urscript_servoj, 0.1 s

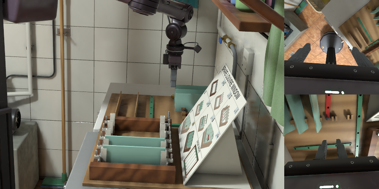R joints 65 62 -79 83 -76 -10 154, 481 -388 150, 0 0 -100, -71 -71 0, 24. L joints 135 12 -115 89 -78 44 162, 483 37 478, 0 0 -100, 0 -100 0, 110. Torso joints 915. Base. Camera -783 -1547 669, 65 69 -32, 73 -68 4
servoj([1.1306, 1.0853, -1.3855, 1.4567, -1.3334, -0.1794, 2.6849]) # right
rq_move(199) # right
servoj([2.3599, 0.2059, -2.0070, 1.5453, -1.3605, 0.7704, 2.8193]) # left
rq_move(0) # left
set_torso([0.915])
set_base([0.000, 0.000, 0.0000])

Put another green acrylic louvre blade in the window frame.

servoj([1.1793, 0.9109, -1.3970, 1.1285, -1.3357, -0.1556, 2.5322]) # right
servoj([2.3607, 0.2065, -2.0055, 1.5477, -1.3611, 0.7709, 2.8210]) # left
